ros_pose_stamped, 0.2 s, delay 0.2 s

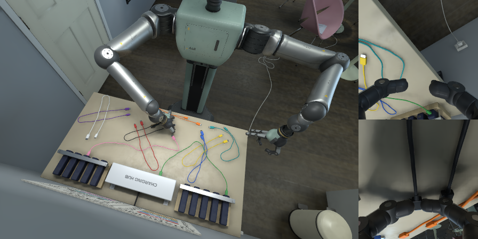R 414 -76 8, -30 31 -91, -80 -60 6, 7, tips 0 -14 130, 23 103 128, 0 10 131, -23 96 135. L 464 440 138, 20 -15 -97, 63 78 0, 25, tips 0 23 129, 23 -103 129, 0 -20 131, -23 -103 129. Base. Camera 855 43 966, -46 -8 -89, -26 96 5
right_pose: {position: {x: 0.4140, y: -0.0762, z: 0.0084}, orientation: {x: -0.870, y: 0.442, z: 0.206, w: 0.071}}
right_gripper: {position: 0.0066}
right_thumb: {thumb_x: 0.0000, thumb_y: -0.0139, thumb_z: 0.1298}
right_index: {index_x: 0.0230, index_y: 0.1030, index_z: 0.1282}
right_middle: {middle_x: 0.0000, middle_y: 0.0104, middle_z: 0.1310}
right_ring: {ring_x: -0.0230, ring_y: 0.0961, ring_z: 0.1349}
left_pose: {position: {x: 0.4643, y: 0.4400, z: 0.1377}, orientation: {x: 0.333, y: 0.935, z: -0.040, w: 0.120}}
left_gripper: {position: 0.0251}
left_thumb: {thumb_x: 0.0000, thumb_y: 0.0226, thumb_z: 0.1289}
left_index: {index_x: 0.0230, index_y: -0.1026, index_z: 0.1292}
left_middle: {middle_x: 0.0000, middle_y: -0.0202, middle_z: 0.1309}
left_ring: {ring_x: -0.0230, ring_y: -0.1026, ring_z: 0.1289}
base: {forward: 0.0000, left: 0.0000, turn_left: 0.000}

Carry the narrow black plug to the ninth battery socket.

right_pose: {position: {x: 0.4245, y: -0.0938, z: 0.0137}, orientation: {x: -0.870, y: 0.442, z: 0.206, w: 0.071}}
right_gripper: {position: 0.0000}
right_thumb: {thumb_x: 0.0000, thumb_y: 0.0044, thumb_z: 0.1163}
right_index: {index_x: 0.0230, index_y: 0.1033, index_z: 0.1279}
right_middle: {middle_x: 0.0000, middle_y: -0.0169, middle_z: 0.1092}
right_ring: {ring_x: -0.0230, ring_y: 0.1001, ring_z: 0.1314}
left_pose: {position: {x: 0.4644, y: 0.4401, z: 0.1375}, orientation: {x: 0.333, y: 0.935, z: -0.040, w: 0.120}}
left_gripper: {position: 0.0253}
left_thumb: {thumb_x: 0.0000, thumb_y: 0.0225, thumb_z: 0.1289}
left_index: {index_x: 0.0230, index_y: -0.1028, index_z: 0.1291}
left_middle: {middle_x: 0.0000, middle_y: -0.0203, middle_z: 0.1308}
left_ring: {ring_x: -0.0230, ring_y: -0.1030, ring_z: 0.1285}
